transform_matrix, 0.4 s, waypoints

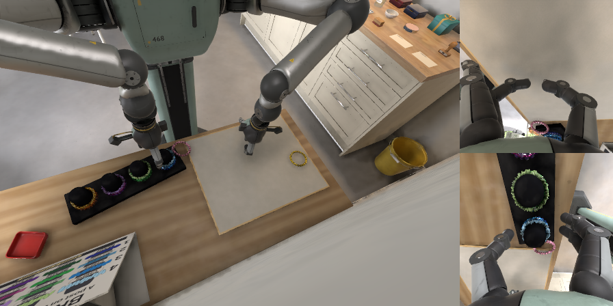R 390 -182 102, -1 -7 -100, -99 -14 2, 78, tips 0 -49 145, 23 47 147, 0 47 147, -23 101 131. L 434 149 40, -14 -5 -99, 90 -42 -11, 17, tips 0 18 129, 23 -95 135, 0 -16 131, -23 -100 131. Base. Camera 780 -141 713, -42 28 -86, 40 91 9
right matrix: 0.141 -0.990 -0.009 0.390 -0.987 -0.140 -0.073 -0.182 0.071 0.019 -0.997 0.102; gripper: 0.078; thumb: 0.000 -0.049 0.145; index: 0.023 0.047 0.147; middle: 0.000 0.047 0.147; ring: -0.023 0.101 0.131
left matrix: 0.408 0.902 -0.145 0.434 0.907 -0.419 -0.052 0.149 -0.107 -0.110 -0.988 0.040; gripper: 0.017; thumb: 0.000 0.018 0.129; index: 0.023 -0.095 0.135; middle: 0.000 -0.016 0.131; ring: -0.023 -0.100 0.131
base: 0.000 0.000 0.000

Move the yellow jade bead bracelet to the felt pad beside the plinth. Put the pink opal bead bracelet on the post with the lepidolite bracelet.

right matrix: 0.145 -0.989 0.008 0.365 -0.976 -0.144 -0.166 -0.097 0.166 0.016 -0.986 0.079; index: 0.023 0.048 0.147; middle: 0.000 0.048 0.147; ring: -0.023 0.103 0.128
left matrix: 0.647 0.755 -0.111 0.497 0.762 -0.645 0.056 0.287 -0.029 -0.121 -0.992 0.041; index: 0.023 -0.099 0.132; middle: 0.000 -0.017 0.130; ring: -0.023 -0.104 0.128
